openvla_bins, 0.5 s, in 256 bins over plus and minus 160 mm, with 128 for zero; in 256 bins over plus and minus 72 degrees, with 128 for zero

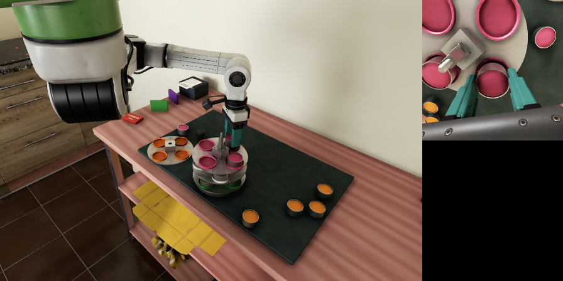R 70 -8 896, -3 80 59, -30 -57 76, 47. Base. Camera 684, 2 -80 -59

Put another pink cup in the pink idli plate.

128 135 133 128 128 128 153 128 128 128
